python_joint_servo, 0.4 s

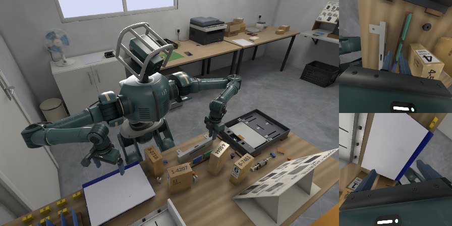R joints 115 83 -97 135 -75 101 -78, 296 -312 987, 0 0 -100, -76 -65 0, 110. L joints 91 69 -89 134 92 -92 -25, 327 250 919, 0 1 -100, 100 1 0, 18. Torso joints 339. Base. Camera 869 -332 1673, -69 39 -61, 50 86 -2
right.servo_j([2.002, 1.451, -1.690, 2.349, -1.311, 1.755, -1.363])
right.gripper.move(0.110)
left.servo_j([1.596, 1.199, -1.547, 2.332, 1.603, -1.606, -0.431])
left.gripper.move(0.018)
torso.move(0.339)
base.move(0.000, 0.000, 0.000)

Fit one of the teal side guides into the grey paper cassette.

base.move(-0.001, 0.057, -0.001)
